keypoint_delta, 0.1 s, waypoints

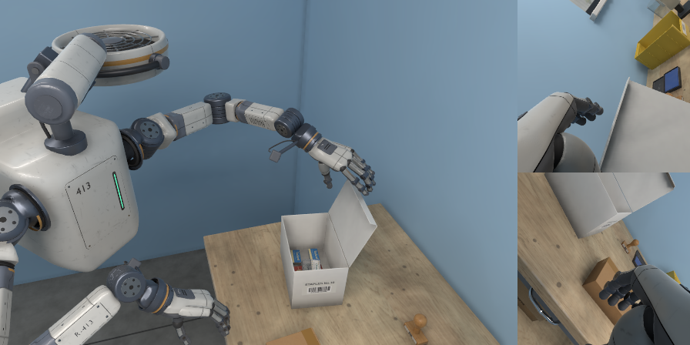R -122 752 498, 19 96 -21, 88 -8 46, 58, tips 15 10 125, 21 84 125, 4 84 125, -12 84 122, -28 86 109. L 223 593 803, 47 88 -4, -63 36 69, 96, tips 15 12 123, 21 -106 124, 4 -107 126, -13 -107 122, -28 -104 102. Camera 891, 0 56 83, 100 0 0

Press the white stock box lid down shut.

R500500500504500502496501498t500500500m500500500r500500500l500500500 L524533499480503497513502537t500500500i500500501m500500500r500500500l500500500
